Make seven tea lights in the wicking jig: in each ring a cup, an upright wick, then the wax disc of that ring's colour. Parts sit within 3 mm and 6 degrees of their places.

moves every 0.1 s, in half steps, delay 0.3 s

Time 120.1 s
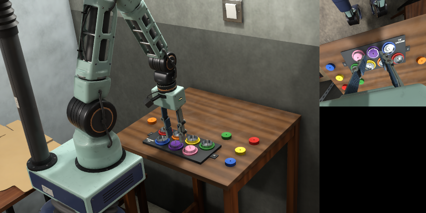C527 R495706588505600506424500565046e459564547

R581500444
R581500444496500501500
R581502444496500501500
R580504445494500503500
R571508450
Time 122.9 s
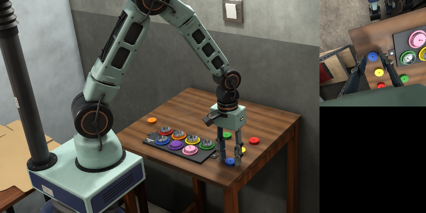C527 R535716560500600500424500565046e486575543

hold
hold
R500486500
R500464500
R488442508
R466430525
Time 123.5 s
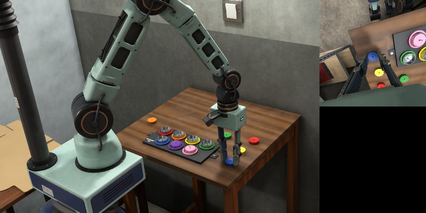C527 R535716560500600500424500565035e486575543

R442440543
R425468554
R414488560
R411498563
R414500563
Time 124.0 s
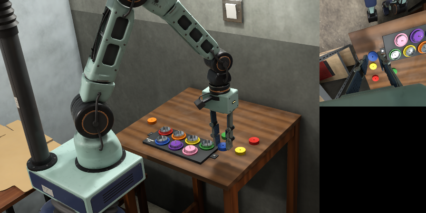C527 R526701567501600500424500565035e470566543

R411500563
R410500564
R413500564
R416502562
R423502555
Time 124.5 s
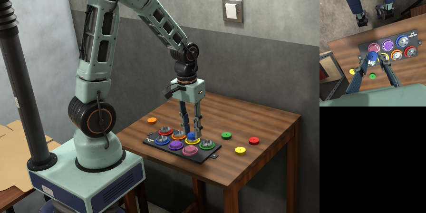C527 R504700583501600500424501565035e460564545

R438504545
R459508529
R478508517
hold
R499500501
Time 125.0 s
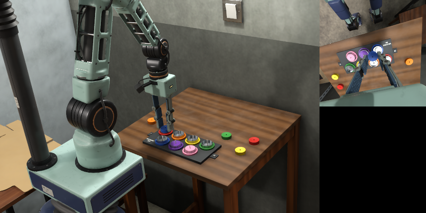C527 R482701599501600500424501565035e454564550

hold
hold
R500514500
R500526500
R500530500
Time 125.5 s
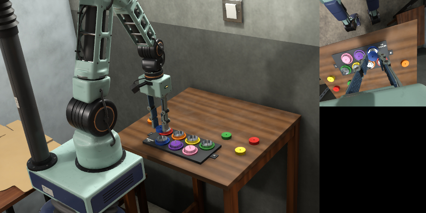C527 R480702600500600500424500565035e455564551

R500528500
R500524500
R500520500
R500516500
R500512500
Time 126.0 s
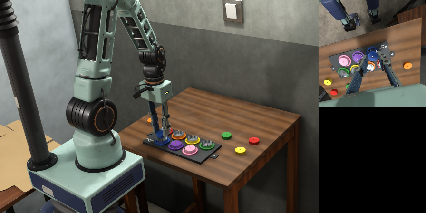C527 R480709600500600500424500565035e459566556

R500506500
hold
hold
R500500500500500500511
hold
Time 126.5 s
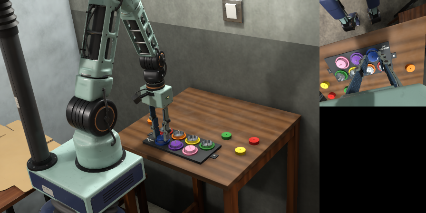C527 R480712600500600500424500565035e460567558

hold
hold
hold
hold
R503478500
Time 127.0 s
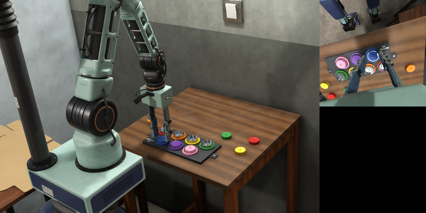C527 R480712600500600500424500565046e460567558

R511458498
R546460494
R581478489
R603492486e547512493
R604498485
R604500485
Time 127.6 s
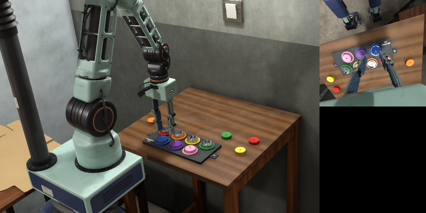C527 R490704599500600500424500565046e460566553

R603502486
R607500485
R604500485
R601500485
R604502485
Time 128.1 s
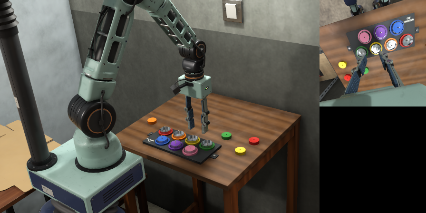C527 R516704595499600500424499565046e472570553

R604502485
R604504485
R596508487
R579514489
R553518493
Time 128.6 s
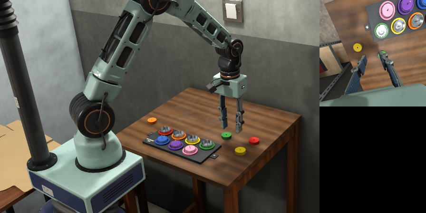C527 R547705590499600500424500565046e490580553

R529520496
R510514499
hold
R499500501
hold
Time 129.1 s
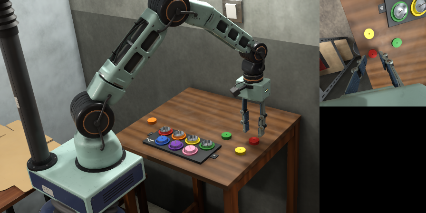C527 R560709588500600500424500565046e498587553

hold
hold
R500516500
R500532500
R500534500
R500526500
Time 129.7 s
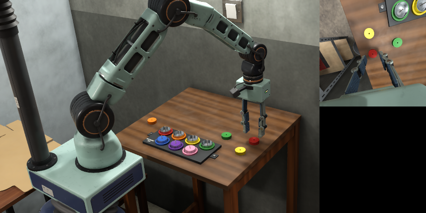C527 R560709588500600500424500565046e499588554

R500516500
hold
hold
hold
R500500500500500500487
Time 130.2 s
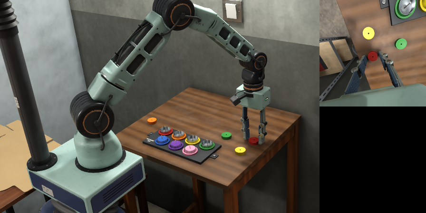C527 R560716588500600500424500565046e501590555

hold
hold
hold
R500486500
R500462500
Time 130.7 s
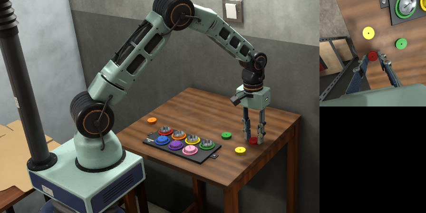C527 R560716588500600500424500565035e501590555

R486442505
R458430513
R431440524
R410466532
R399490537
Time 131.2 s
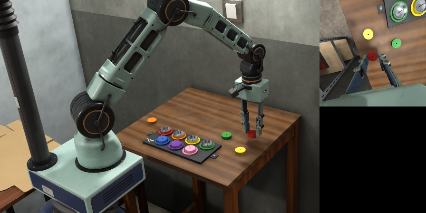C527 R557707589500600500424500565035e497587553

R396498539
R397500538
R396500537
R396500537
R396500537
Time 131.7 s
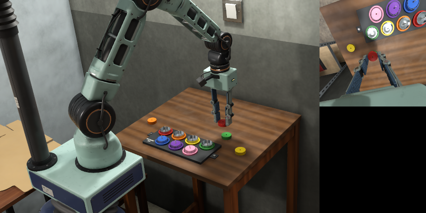C527 R532700599501600500424501565035e481575555

R396500537
R397498535
R400500535
R410502532
R428504527
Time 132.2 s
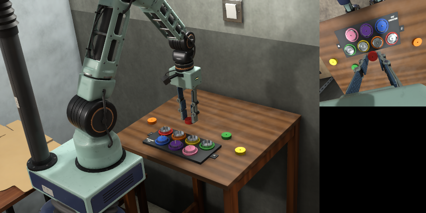C527 R500700610501600500424500565035e465569558

R454506517
R474508510
R490504504
hold
hold
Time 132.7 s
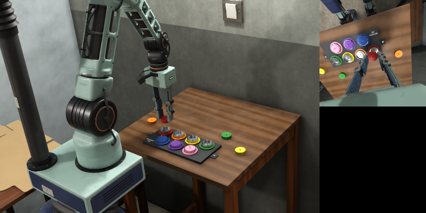C527 R483702616501600500424500565035e460568560

hold
hold
R500514500
R500526500
R500530500
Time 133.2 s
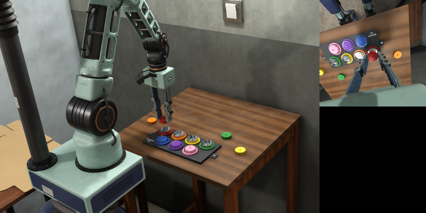C527 R483702616500600500424500565035e460568560

R500528500
R500524500
R499520499
R499516499
R500512500
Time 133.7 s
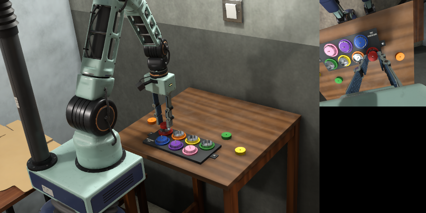C527 R483709616500600500424500565035e463571565

R500508500
hold
hold
hold
R500498500500500500511
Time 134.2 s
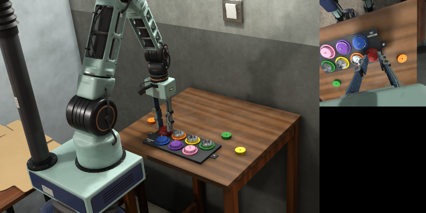C527 R483712616500600500424500565035e464572567

hold
hold
hold
hold
hold
R499482501
